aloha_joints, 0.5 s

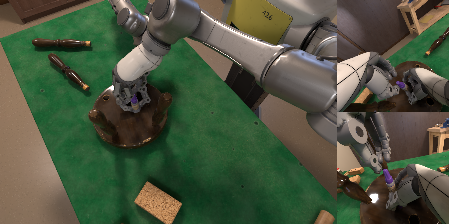R joints 69 54 -59 123 -139 58 -60, 575 14 39, 14 75 -64, 98 -17 1, 5, tips 18 39 120, 19 72 124, 7 48 68, -11 46 60. L joints 114 50 -90 125 75 -77 103, 577 11 141, 0 0 -100, -100 0 0, 23, tips 15 -31 133, 26 -71 135, 7 -70 134, -11 -43 70. Torso joints 579. Camera 698 327 640, -29 -37 -88, -83 56 4
[1.987, 0.865, -1.578, 2.186, 1.300, -1.342, 1.805, 0.22, 0.015, -0.031, 0.133, 0.026, -0.071, 0.135, 0.007, -0.070, 0.134, -0.011, -0.043, 0.070, 1.204, 0.939, -1.027, 2.140, -2.429, 1.008, -1.047, 0.05, 0.018, 0.039, 0.120, 0.019, 0.072, 0.124, 0.007, 0.048, 0.068, -0.011, 0.046, 0.060, 0.579]

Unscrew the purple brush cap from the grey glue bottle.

[1.986, 0.865, -1.578, 2.181, 1.302, -1.341, 1.801, 0.29, 0.014, -0.027, 0.134, 0.026, -0.074, 0.136, 0.007, -0.073, 0.135, -0.011, -0.043, 0.071, 1.190, 0.932, -1.035, 2.129, -2.440, 0.996, -1.048, 0.00, 0.021, 0.066, 0.108, 0.025, 0.036, 0.103, 0.007, 0.048, 0.068, -0.011, 0.046, 0.060, 0.578]
